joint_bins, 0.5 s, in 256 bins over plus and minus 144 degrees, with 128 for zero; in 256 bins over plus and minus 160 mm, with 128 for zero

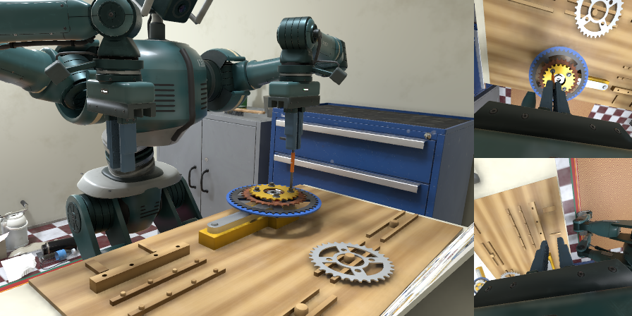R joints 141 72 -125 121 -71 94 136, 354 -317 168, 0 0 -100, -100 1 0, 19. L joints 104 18 -87 93 101 -96 -104, 439 19 168, 4 0 -100, -1 -100 0, 4. Torso joints 322. Base. Camera 875 -647 321, -64 73 -23, 75 67 4

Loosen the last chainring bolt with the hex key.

128 128 128 128 128 128 128 43 130 127 126 127 130 129 149 1 128 128 128 128
